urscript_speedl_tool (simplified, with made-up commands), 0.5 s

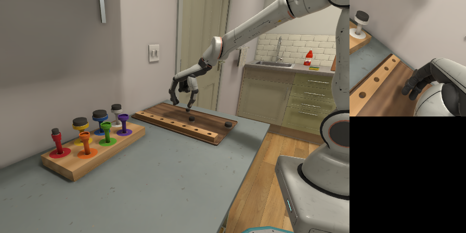R 48 300 882, -4 100 1, -87 -3 49, 51, tips 21 30 176, 33 102 178, 9 103 178, -14 57 94, -30 55 84. Base. Camera 1248, 1 39 92, 100 -3 0

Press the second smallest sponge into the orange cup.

speedl(in_tool([-0.182, 0.036, 0.060, 0.00, 0.00, 0.03]), a=5)
rq_move(158)
set_thumb([0.000, 0.000, 0.000])
set_index([0.000, 0.000, 0.000])
set_middle([0.000, 0.000, 0.000])
set_ring([0.000, 0.000, 0.000])
set_little([0.000, 0.000, 0.000])
set_base([0.000, 0.000, 0.000])
